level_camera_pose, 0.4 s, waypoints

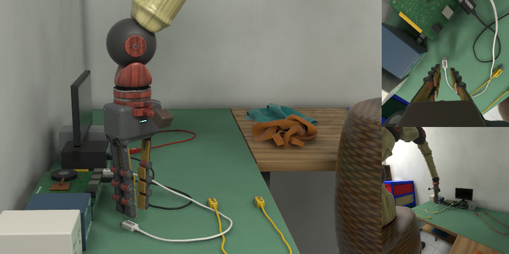R -98 375 902, 0 100 0, 70 0 71, 27. Base. Camera 432, 0 26 97, 100 0 0
R476594475500600500570500571027 B500500500

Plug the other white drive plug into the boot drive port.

R475603476500600500570500571030
